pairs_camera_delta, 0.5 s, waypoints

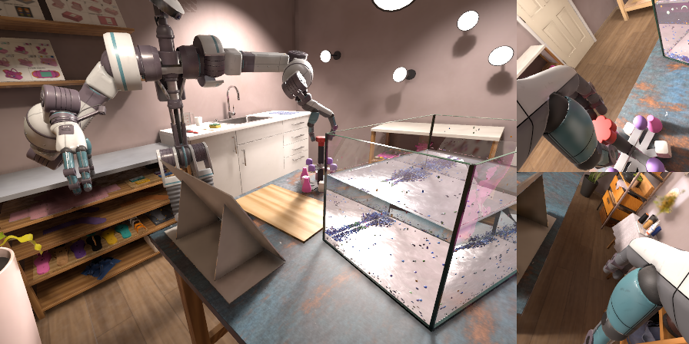R -508 20 691, 7 94 34, 47 27 -84, 119, tips 21 -14 152, 30 130 154, 6 130 155. L 284 -159 1047, 6 94 32, -99 9 -6, 54, tips 21 -21 153, 30 -96 154, 6 -95 155. Camera 470, -7 -94 -34

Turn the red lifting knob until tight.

R: position x=+0 y=+0 z=+0 rotation rx=+0.0 ry=+0.0 rz=-0.1 thumb thumb_x=+0 thumb_y=+0 thumb_z=+0 index index_x=+0 index_y=+0 index_z=+0 middle middle_x=+0 middle_y=+0 middle_z=+0 | L: position x=+0 y=+1 z=+2 rotation rx=+0.3 ry=-11.5 rz=-4.5 grip=-12 thumb thumb_x=+0 thumb_y=-8 thumb_z=+0 index index_x=+0 index_y=+8 index_z=+0 middle middle_x=+0 middle_y=+3 middle_z=+0
